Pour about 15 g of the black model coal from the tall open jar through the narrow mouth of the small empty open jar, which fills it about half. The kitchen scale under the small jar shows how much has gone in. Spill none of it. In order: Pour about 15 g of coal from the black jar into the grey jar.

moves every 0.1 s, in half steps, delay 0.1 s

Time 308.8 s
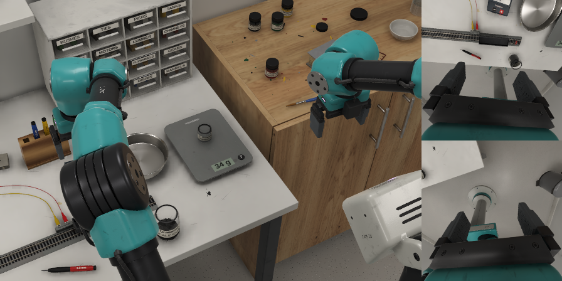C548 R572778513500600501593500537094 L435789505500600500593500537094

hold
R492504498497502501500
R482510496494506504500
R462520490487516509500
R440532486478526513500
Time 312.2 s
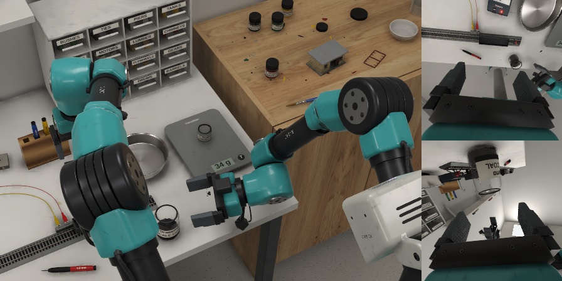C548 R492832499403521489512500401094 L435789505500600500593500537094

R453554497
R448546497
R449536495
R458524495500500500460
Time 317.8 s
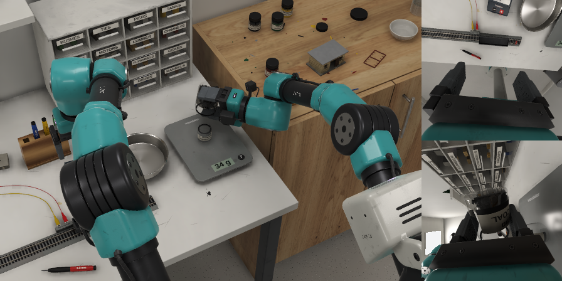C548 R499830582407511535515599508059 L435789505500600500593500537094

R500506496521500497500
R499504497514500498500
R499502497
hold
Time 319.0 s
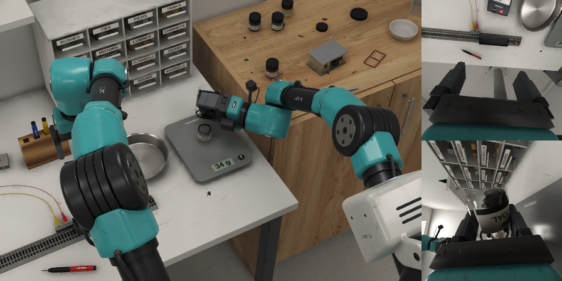C548 R499832580407504537517593532059 L435789505500600500593500537094

R501506507479500503500
R498500499503500499500
R498490486544500493500
R500492491527500495500
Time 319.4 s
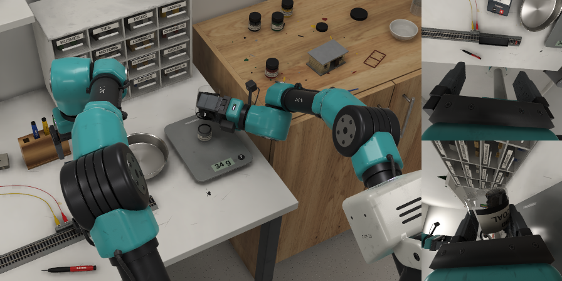C548 R499832580407504537518591537059 L435789505500600500593500537094

R501504507480500504500
R501506512471500505500
R500502504486500502500
hold
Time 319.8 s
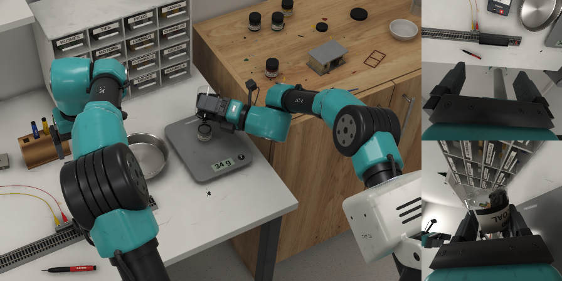C548 R499832580407503537518591538059 L435789505500600500593500537094

hold
hold
hold
hold
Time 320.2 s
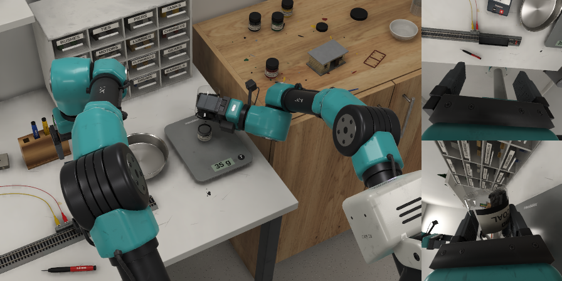C548 R499832580407504537518591536059 L435789505500600500593500537094

hold
hold
R500494491527500495500
R498490486546500494500
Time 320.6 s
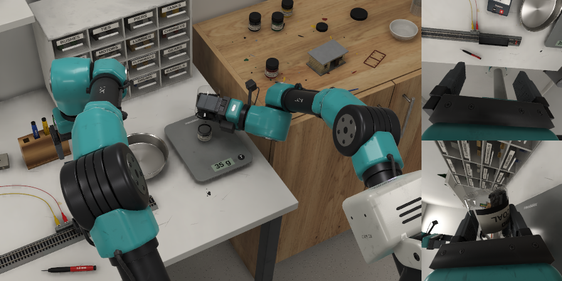C548 R499832580407504537518591537059 L435789505500600500593500537094

R500496496513500500500
R501504507480500504500
R500500500500500500500
R498494490531500495500
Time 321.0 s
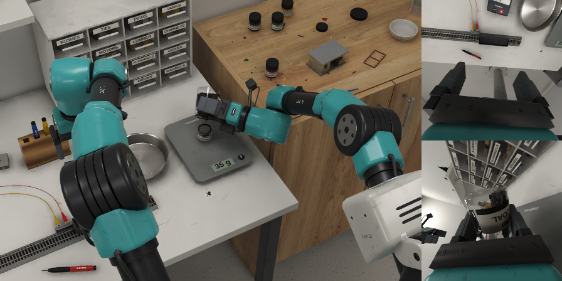C548 R499831579407501538519587546059 L435789505500600500593500537094

R499498497510500498500
R502504510473500505500
R502504510473500505500
hold
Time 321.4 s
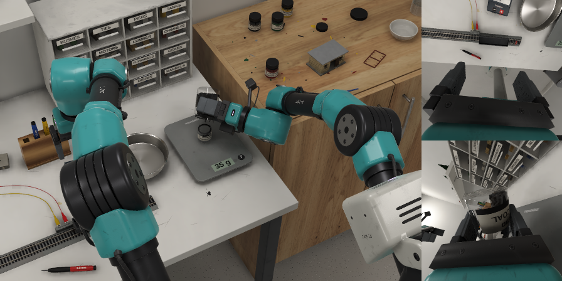C548 R499831578407500538520586548059 L435789505500600500593500537094

R500500500498500499500
hold
hold
hold
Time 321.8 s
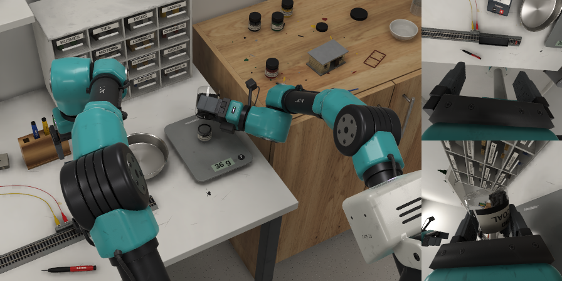C548 R499831579407502538520588543059 L435789505500600500593500537094

hold
hold
hold
R498494490527500495500
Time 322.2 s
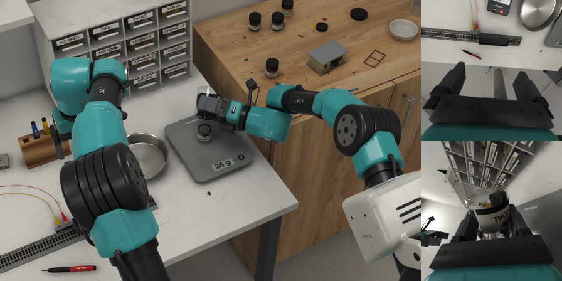C548 R499831579407502538520588543059 L435789505500600500593500537094

R497492483546500494500
R498498495516500499500
R501504507479500505500
R499498502498500499500
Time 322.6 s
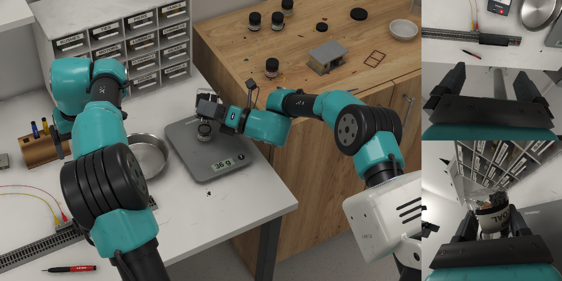C548 R499831577407498537521579557059 L435789505500600500593500537094

R499494488532500494500
R500498496512500499500
R502506510473500505500
R501504512471500504500
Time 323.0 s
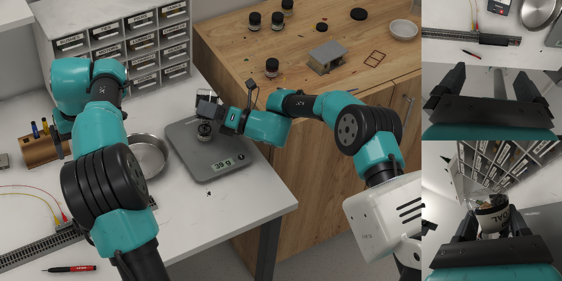C548 R499831577407497537522577560059 L435789505500600500593500537094

hold
R500498500
hold
hold
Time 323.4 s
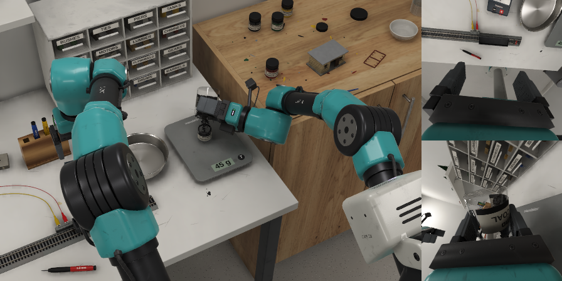C548 R499831578407500538520584550059 L435789505500600500593500537094

hold
hold
hold
R499496493523500498500
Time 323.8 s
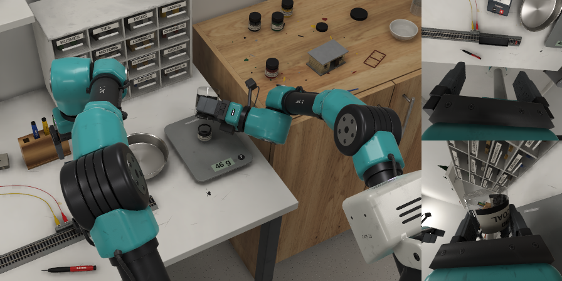C548 R499831578407500538520584550059 L435789505500600500593500537094

R498494486538500494500
R500500496507500499500
R502504510471500505500
R501504512471500504500
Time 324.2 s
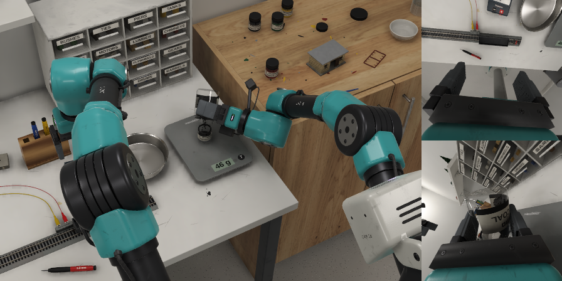C548 R499830577407497538522577560059 L435789505500600500593500537094

hold
hold
hold
hold
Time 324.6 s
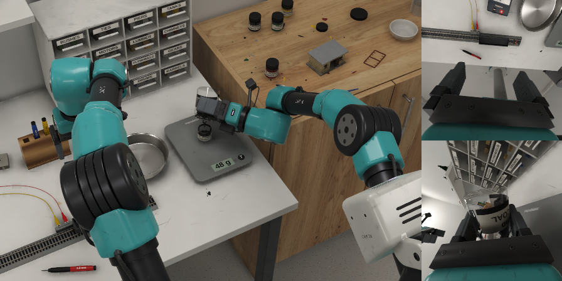C548 R499831578407500538521584550059 L435789505500600500593500537094

hold
hold
hold
hold
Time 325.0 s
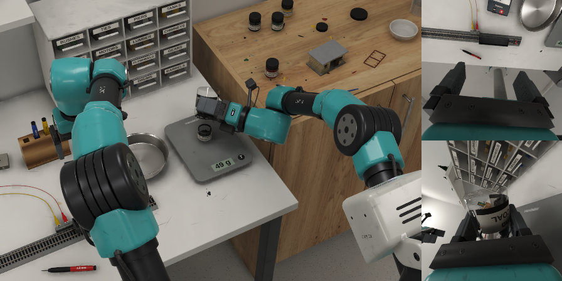C548 R499831578407500538521584550059 L435789505500600500593500537094

hold
R501500503492500503500
R502502505482500505500
R502506510469500505500
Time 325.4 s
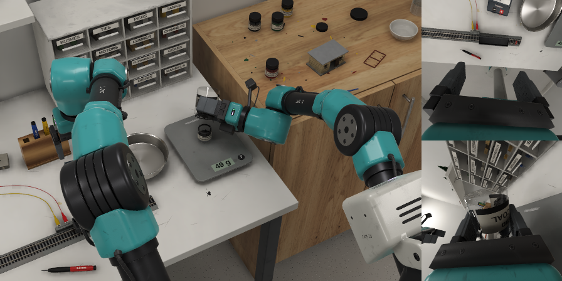C548 R499831578407500538520586548059 L435789505500600500593500537094

R502506514457500506500
R501504516452500507500
R501502516452500507500
R502498514452500507500
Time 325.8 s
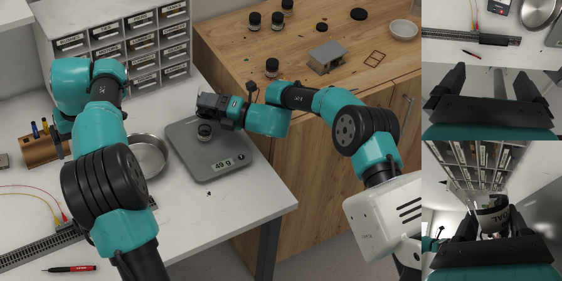C548 R499832581407507537516597520059 L435789505500600500593500537094

R502490514450500506500
R500474504452498507500
R495458491452498507500
R486448464453498506500
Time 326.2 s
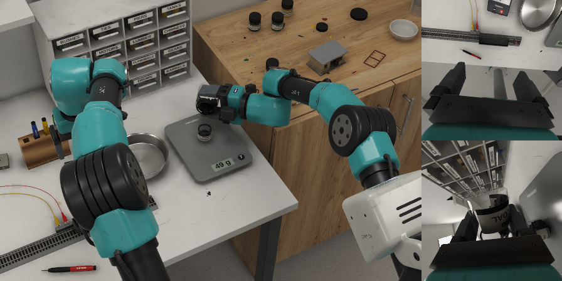C548 R500830584406516532511598484059 L435789505500600500593500537094

R477444437450496506500
R473448415450494506500
R468456402453494506500
R464466388453494506500
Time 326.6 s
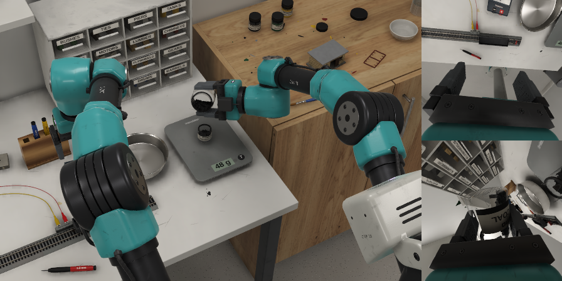C548 R496819572405521523507586450059 L435789505500600500593500537094

R462478383453494506500
R463488381455494505500
R466498380458496504500
R466510380458496504500
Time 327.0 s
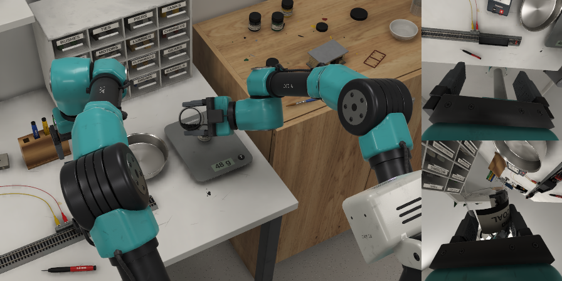C548 R488813547404524511507564424059 L435789505500600500593500537094

R466520380456494503500
R466532385456494503500
R467544390458494504500
R470560398456494503500
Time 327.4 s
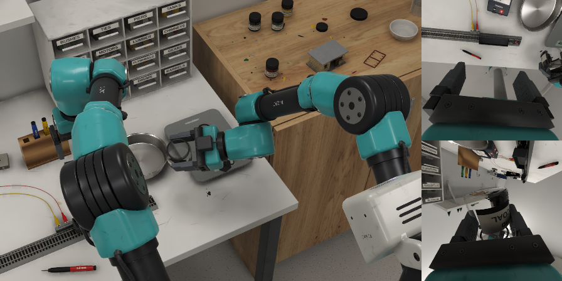C548 R481817521403524501508536407059 L435789505500600500593500537094

R475574407456496503500
R481586426463496502500
R485594444473496500500
R492582467485498499500
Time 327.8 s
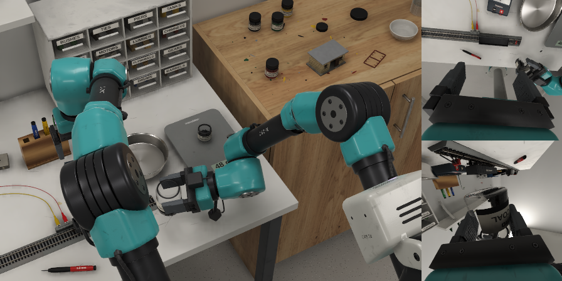C548 R476832502403522490511507401059 L435789505500600500593500537094

R497558487496500500500
R499536497
R500518500
hold
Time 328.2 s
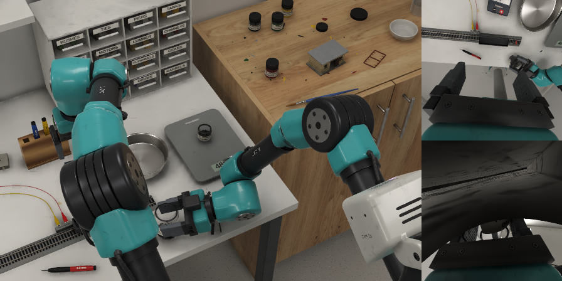C548 R474846497403521488512500401059 L435789505500600500593500537094

R502502501
hold
R500502500
R500502500500500500535
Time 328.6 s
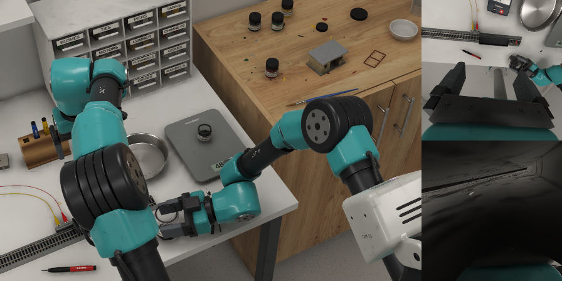C548 R475847497403521488512500401059 L435789505500600500593500537094

hold
hold
hold
hold
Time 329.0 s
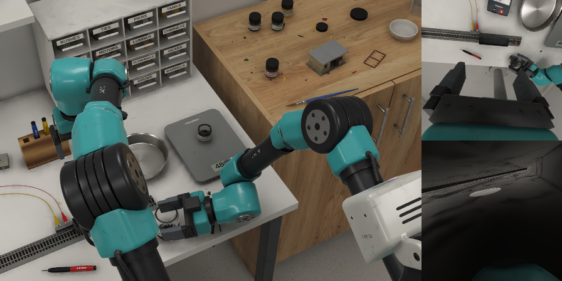C548 R475847497403521488512500401077 L435789505500600500593500537094

hold
hold
R509498500
R521494502
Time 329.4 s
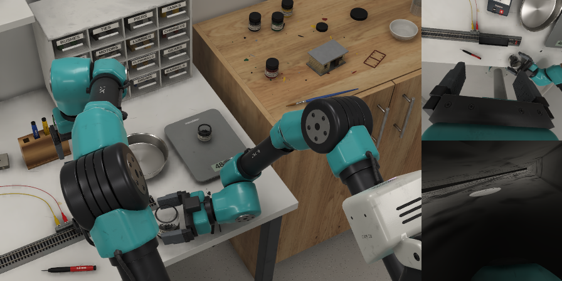C548 R475847497403521488512500401094 L435789505500600500593500537094

R544480506
R564466507
R574452508
R568444507
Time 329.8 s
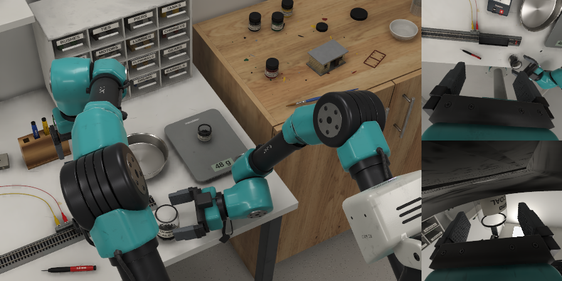C548 R484843498403521488512500401094 L435789505500600500593500537094

R564434507
R555430505
R542440505
R527462504
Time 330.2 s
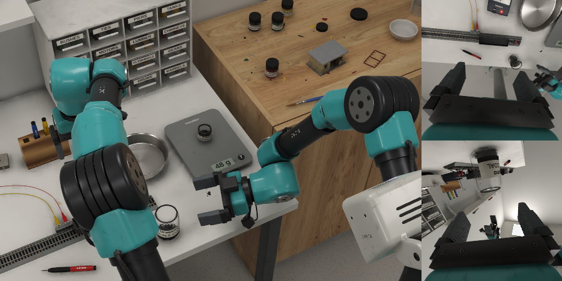C548 R498829500403521488512500401094 L435789505500600500593500537094

R513480502
hold
hold
R500500500
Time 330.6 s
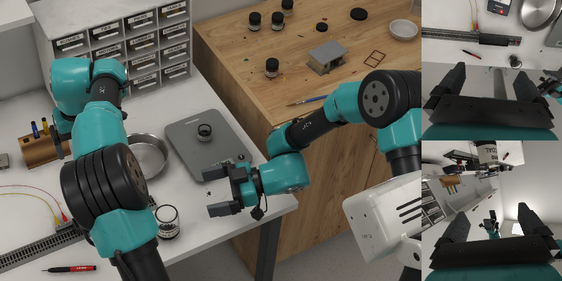C548 R501824500403521488512500401094 L435789505500600500593500537094

hold
hold
hold
hold
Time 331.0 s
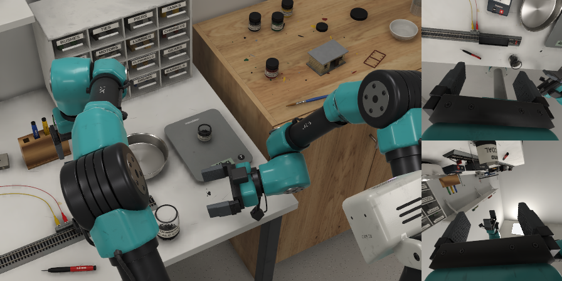C548 R501824500403521488512500401094 L435789505500600500593500537094

hold
hold
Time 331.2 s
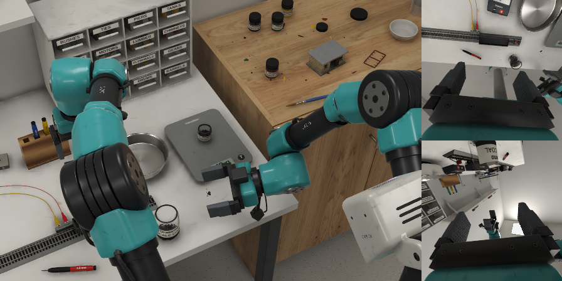C548 R501824500403521488512500401094 L435789505500600500593500537094

hold
hold
hold
hold
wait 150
done
